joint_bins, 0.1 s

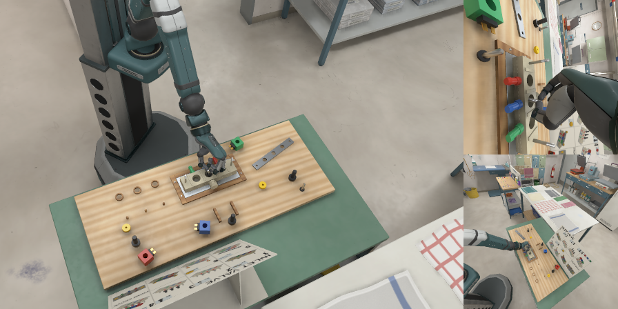R joints 36 25 120 -15 -44, 513 -348 66, 3 -54 -84, 100 -4 6, 0, tips 18 35 106, 19 53 108, 6 43 67. Torso joints 595. Base. Camera 791 -979 1264, -17 51 -84, 90 44 8

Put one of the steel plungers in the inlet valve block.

128 130 128 126 128 1 128 128 128 128 128 128 128 128 128 128 128 128 128
